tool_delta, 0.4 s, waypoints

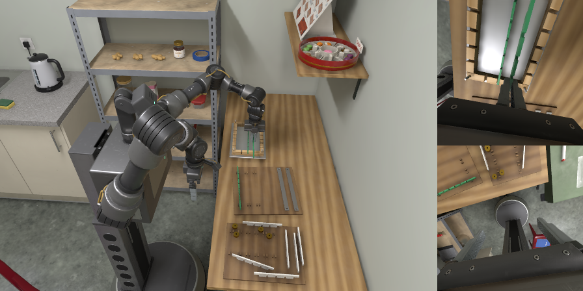R -91 936 833, 0 100 0, -12 0 -99, 110. L 187 1167 1382, 0 100 -1, 100 0 -7, 4. Base. Camera 1268, -1 66 75, 100 1 0

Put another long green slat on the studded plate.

R499501500 L586509514499501501496 B500500500
